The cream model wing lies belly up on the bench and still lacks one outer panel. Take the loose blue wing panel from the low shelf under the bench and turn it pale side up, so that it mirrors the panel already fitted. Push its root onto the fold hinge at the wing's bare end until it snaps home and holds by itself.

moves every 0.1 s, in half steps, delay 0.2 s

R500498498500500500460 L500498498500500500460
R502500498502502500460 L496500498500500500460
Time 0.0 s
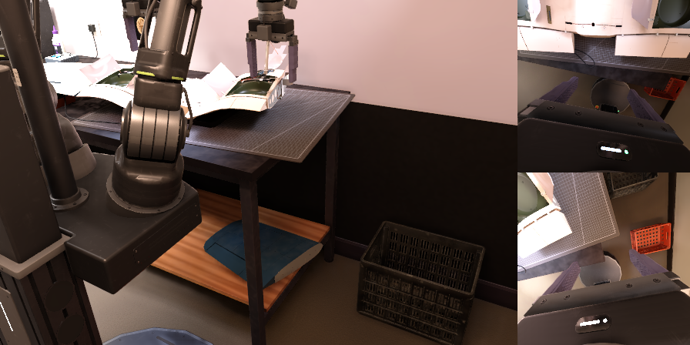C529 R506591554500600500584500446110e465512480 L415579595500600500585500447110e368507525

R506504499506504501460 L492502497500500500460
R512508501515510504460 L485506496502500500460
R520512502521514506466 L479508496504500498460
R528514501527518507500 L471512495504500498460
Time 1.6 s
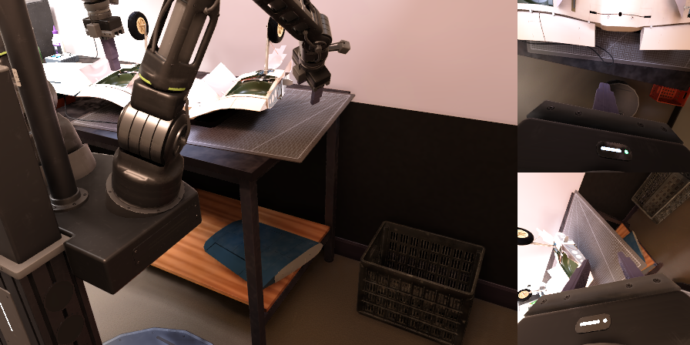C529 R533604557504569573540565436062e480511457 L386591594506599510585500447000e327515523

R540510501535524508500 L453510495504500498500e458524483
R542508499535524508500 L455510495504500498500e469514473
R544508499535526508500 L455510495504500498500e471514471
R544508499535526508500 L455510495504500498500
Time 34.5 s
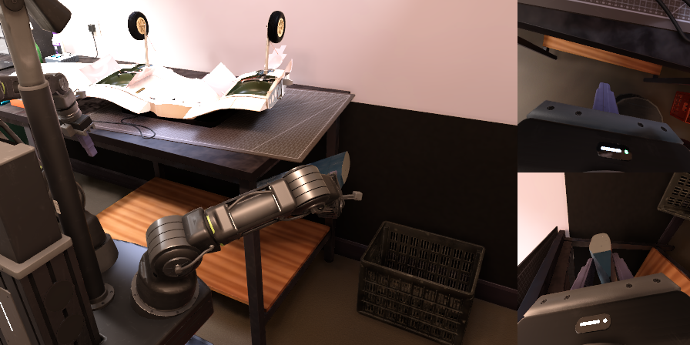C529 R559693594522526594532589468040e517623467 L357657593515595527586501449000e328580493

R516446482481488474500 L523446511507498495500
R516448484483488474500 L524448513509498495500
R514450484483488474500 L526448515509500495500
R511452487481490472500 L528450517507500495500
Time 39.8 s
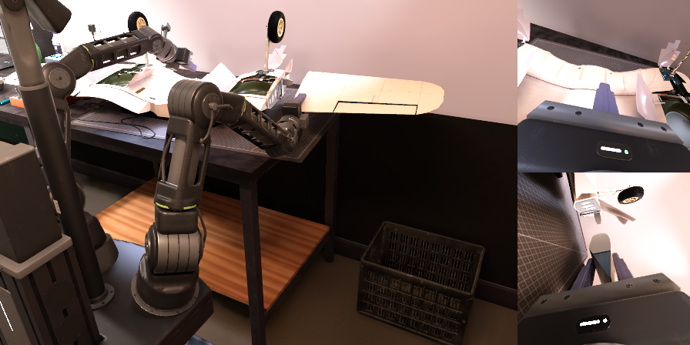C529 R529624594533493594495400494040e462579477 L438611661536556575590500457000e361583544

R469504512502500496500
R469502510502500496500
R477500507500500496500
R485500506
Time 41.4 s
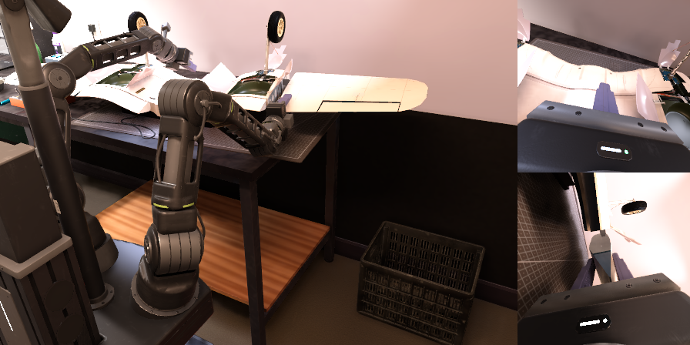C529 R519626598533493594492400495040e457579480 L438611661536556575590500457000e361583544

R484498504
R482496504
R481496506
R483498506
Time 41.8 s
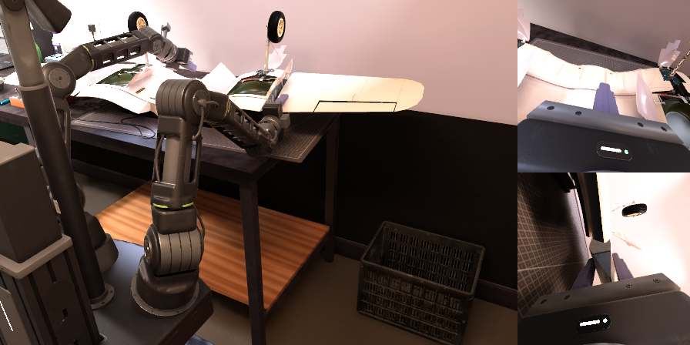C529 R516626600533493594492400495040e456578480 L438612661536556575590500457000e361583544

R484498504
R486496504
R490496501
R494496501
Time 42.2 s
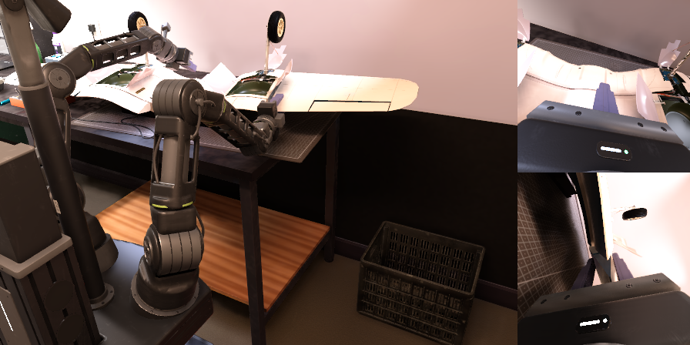C529 R512626601533493594492400495040e454578480 L438612661536556575590500457000e361583544

hold
hold
hold
R500500498502500500500
R500504498504500502500
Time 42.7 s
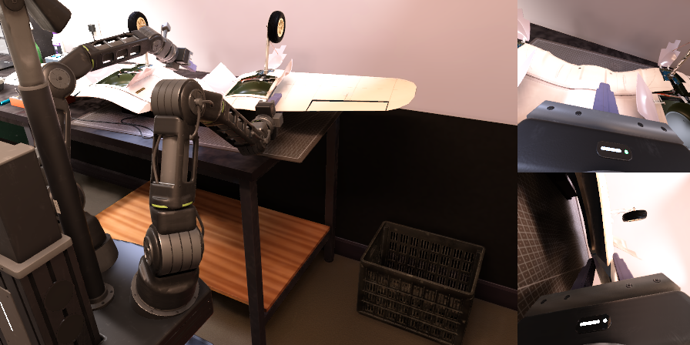C529 R511626601533493594492400495040e454578480 L438612661536556575590500457000e361583544

R500506498504500504500
R500508498505500506500
R500506498505500506500
R498504498503498506540
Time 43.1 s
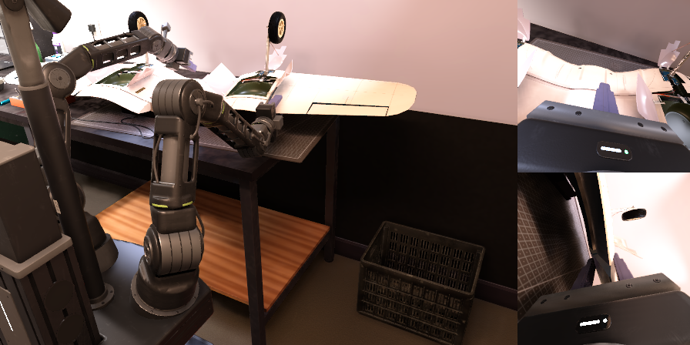C529 R512627601534492594496400493040e454579482 L438612661536556575590500457000e361583544

R498500498502498504540
R500500498502500500540
R500498498500500498540
R500498498500498498539
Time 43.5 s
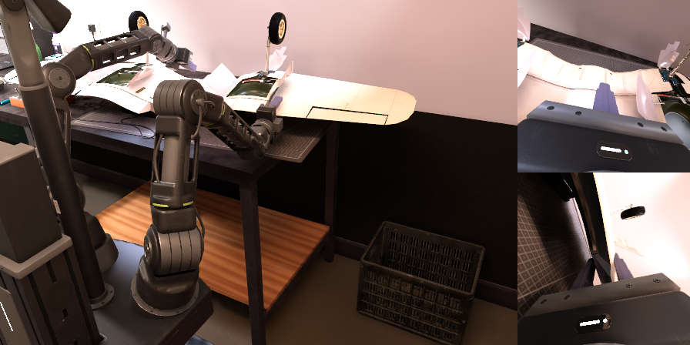C529 R511628601534491594499400491043e454580483 L438612661536556575590500457000e361583544

hold
R500500498500500500500
R500498498
hold
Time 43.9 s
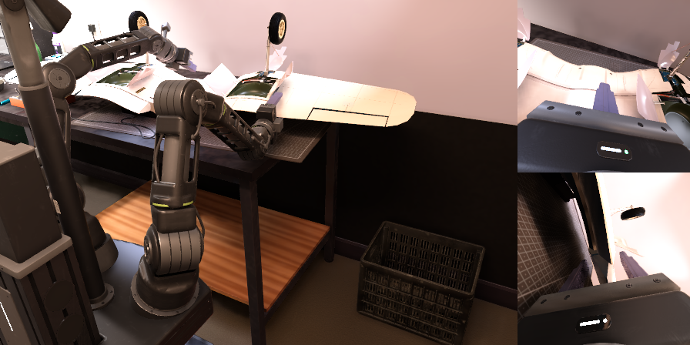C529 R511628601533491594499400491079e454580483 L438612661536556575590500457000e361583544

hold
hold
hold
R509500491 L500502500
R518500482498500502500 L502506502
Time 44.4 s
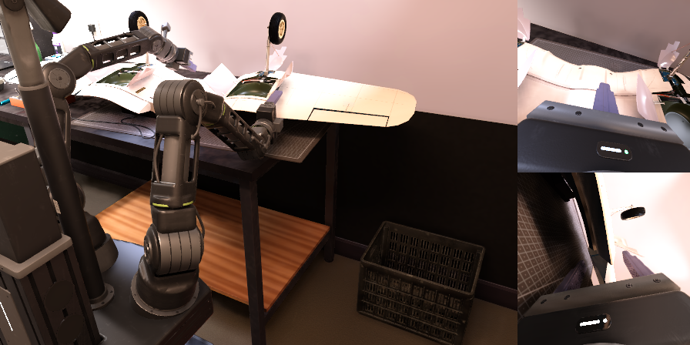C529 R511628601533491594499400491082e454580483 L438612661536556575590500457000e361583544

R533502470498500504500 L505512506
R546504461499500506500 L505516509
R552506458499500506500e526496481 L506520513
R557506455499500506500e526498483 L506520513
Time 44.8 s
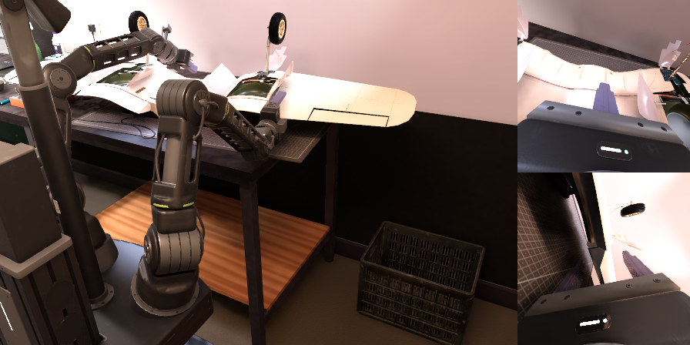C529 R517629597534493594501400492082e459579479 L438614662536556575590500457000e362584545

R568504458498500504500 L506520513
R580502463500502504500 L508520513
R591500467500504502500 L508522513
R597502469 L506522513
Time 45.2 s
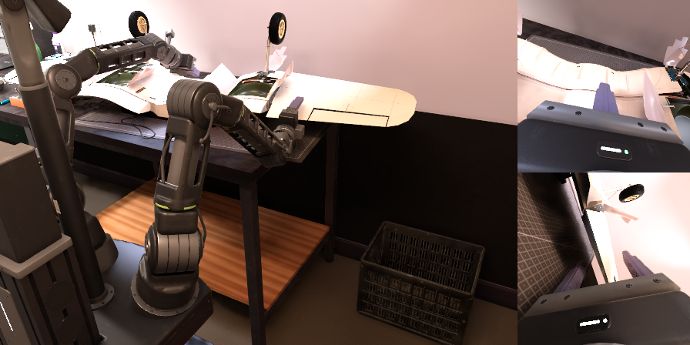C529 R531630588534495594505400493082e465579476 L440619666536556575590500457000e364586548

R599500468500502500500 L505522511
R599500470500502500500 L505518509
R598500477500502500500e536532532 L503512508
R596502481500502500500e538538536 L501508506
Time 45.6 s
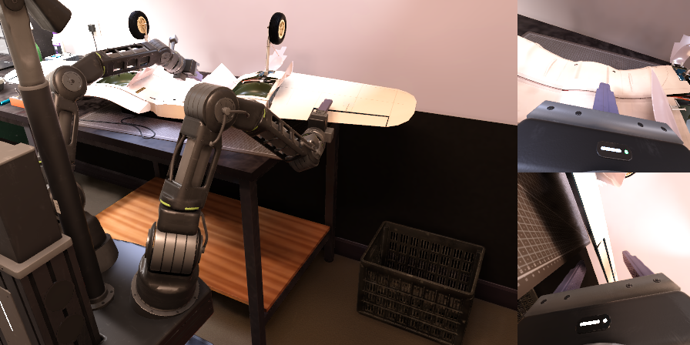C529 R553631581536495593505400493082e474584480 L442624669536556575590500457000e366588550

R595500485500502500500e544542533
R597498487500502500468
R595500489
R591500489
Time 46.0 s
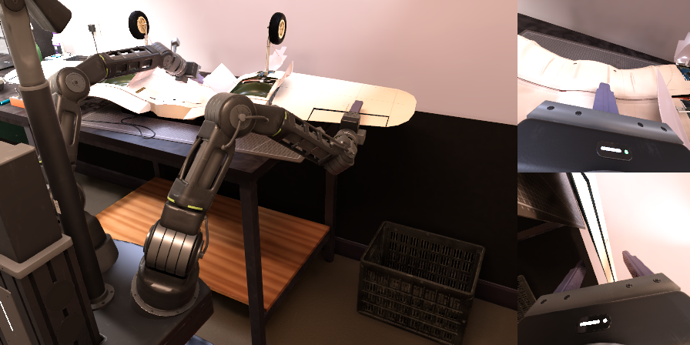C529 R575631577537496593506400493082e484593487 L442626670536556575590500457000e367589551

R580498493
R566498498
R553498504
R539496506
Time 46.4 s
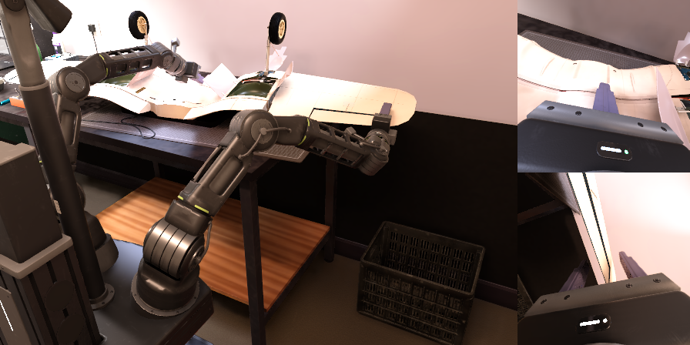C529 R594632576536496593506400494059e495605490 L442626670536556575590500457000e367589551

R527496505
R517496504
R506496501
hold
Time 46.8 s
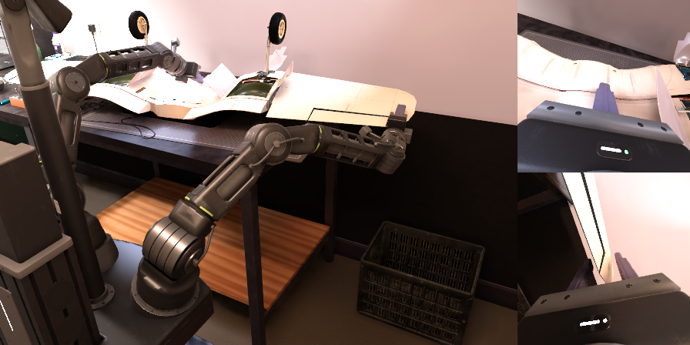C529 R603632577537496593506400493050e500611490 L442626670536556575590500457000e367589551

R498498498502500500460
R498496498500500500460
R498498500500500500460
hold
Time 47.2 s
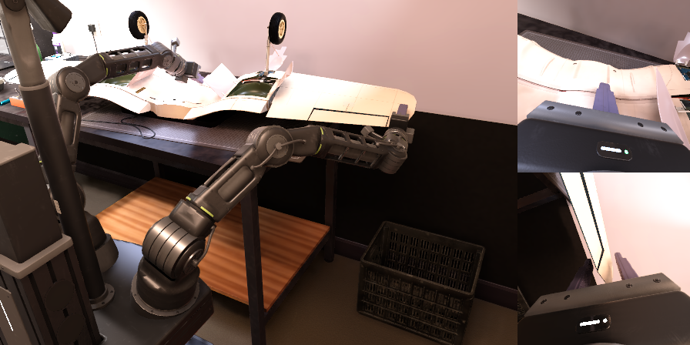C529 R604632577537495593506400493050e500612490 L442626670536556575590500457000e367589551

R498498498500500500460
R498496498500500500461
hold
hold
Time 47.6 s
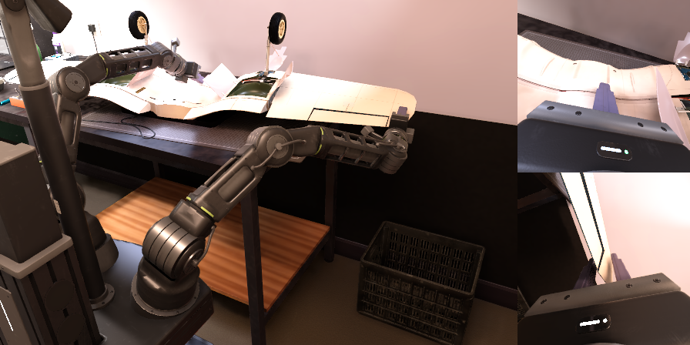C529 R603632577537496593506400493025e500612490 L442626670536556575590500457000e367589551

hold
R498492498500500500500
R500486500498500498500
R500480500496500498500
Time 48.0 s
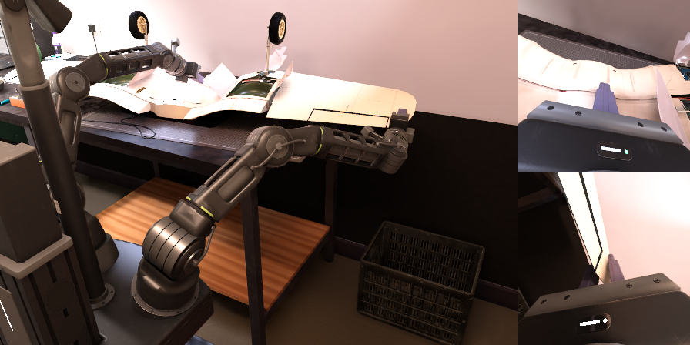C529 R604632577537496593505400493020e500612490 L442626670536556575590500457000e367589551

R498476500496500498500
R498470500496500498500
R498470502498500498500
R498476502498500498500
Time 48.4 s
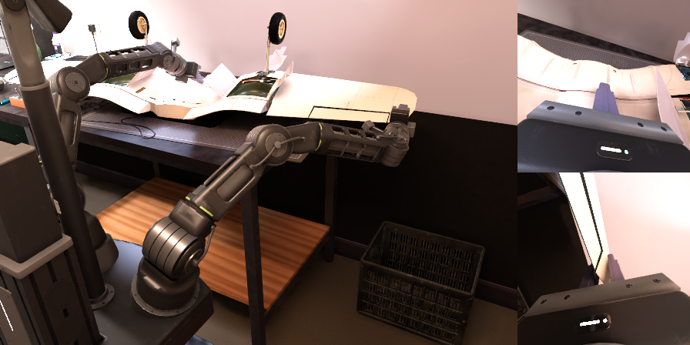C529 R604627577537499593502400498020e499610490 L442626670536556575590500457000e367589551

R498484500
R498490498
R500494498
hold
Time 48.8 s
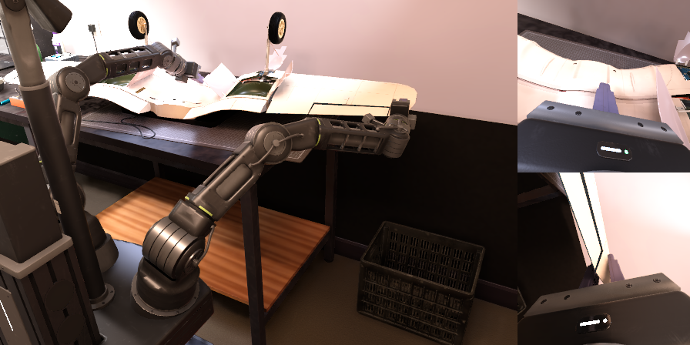C529 R604624578536500593500400500020e499609489 L442626670536556575590500457000e367589551

hold
L498500498
R498496498 L498504498
L498510498
L500512498
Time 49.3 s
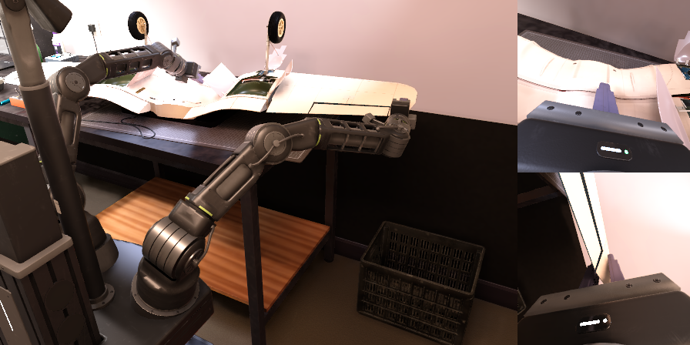C529 R604624578536500593500400500020e499609489 L442626670536556575590500457000e367589551

L500510498
L500514498
L498520500
L498524500
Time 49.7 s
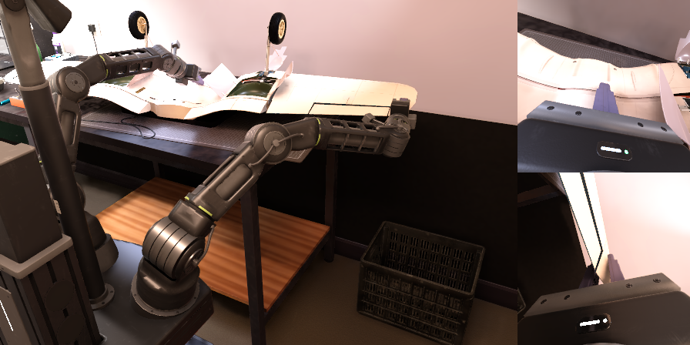C529 R604624578536501593500400501020e499609489 L442628670536555575590500457000e367589551

L498530500
L498534500
L498540500
hold
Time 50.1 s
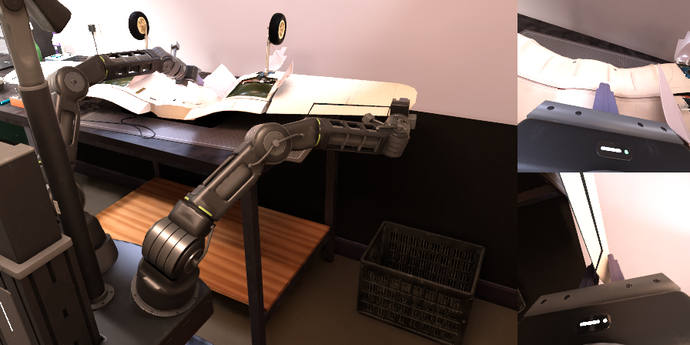C529 R604624578536500593500400501020e499610490 L442628670536554576590500457000e366588550

hold
R498496502
R494496505 L498544500
R489496507 L498548500
R487496510 L498552500
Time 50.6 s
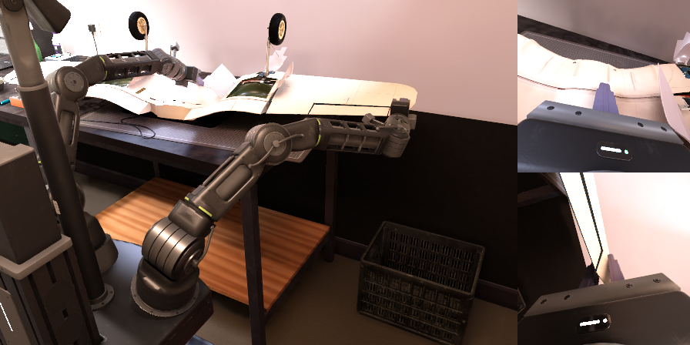C529 R604624578536500593500400501020e499610490 L442628670537552577590500457000e366588550

R485498514 L498554500
R482498518 L500556500
R478496523 L500560500
R477496525
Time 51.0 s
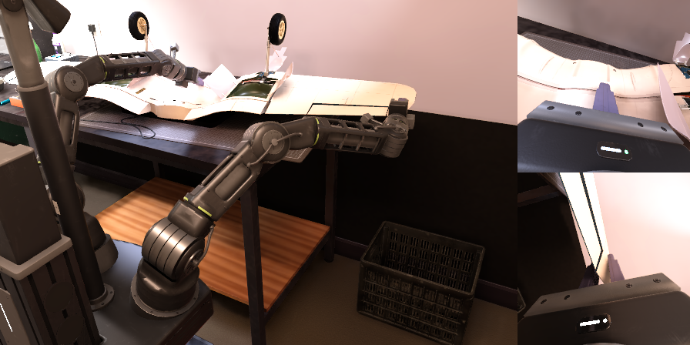C529 R603624578537500593500400500020e498608490 L442628670537551578590500457000e366588550

R475498527
R471500531 L500562500
R469500532
R470502534
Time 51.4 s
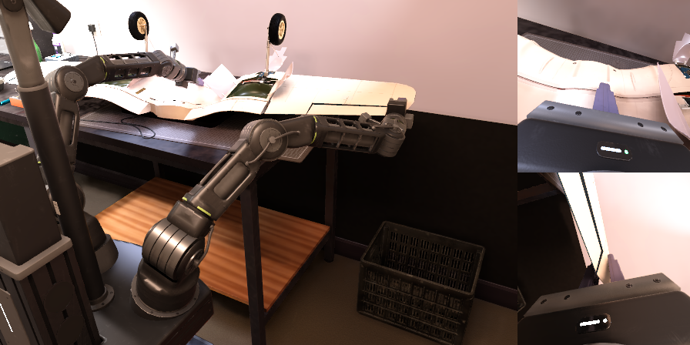C529 R602623577539500592499400500020e496606490 L442628670537551578590501457000e366588550

R468502534 L500564500
hold
hold
R469502532
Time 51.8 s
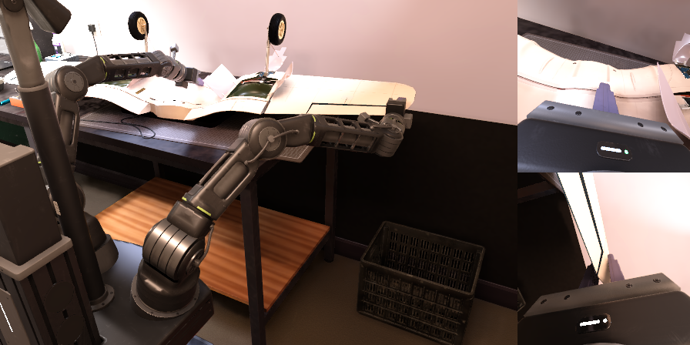C529 R602623578541500591499400500020e496606490 L442628670537550578590500457000e366588550

R475502527
R480502522 L502564500
R484502520
R488502516
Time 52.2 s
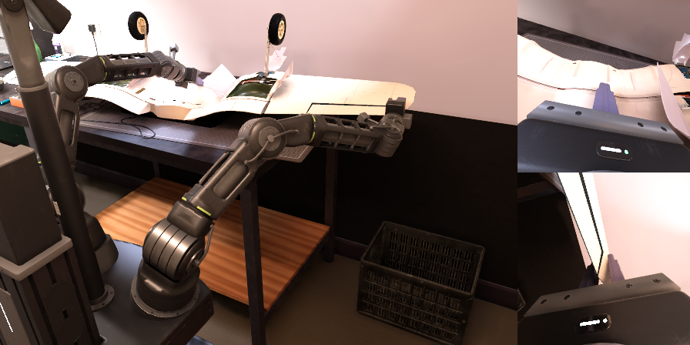C529 R602623578541499591499400500020e496606490 L442628670537550578590500457000e366588550

R491502513 L500564500
R497502508
R502502504
R506502499
